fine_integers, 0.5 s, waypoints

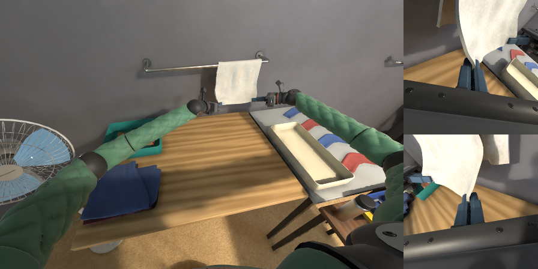R 887 -508 1005, 57 77 -29, 75 -63 -20, 3. L 886 -286 1004, 53 -79 -31, -78 -60 20, 3. Base. Camera 146 -24 1493, 71 -15 -69, -21 -98 0
88741,-50840,100537,-19765,-7461,-13151,290,88628,-28632,100360,19597,-7901,12722,292,0,0,0

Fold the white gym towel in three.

83074,-51036,104652,-21368,-5819,-9463,317,83030,-28596,104724,21345,-5845,9385,289,-1,2,-2
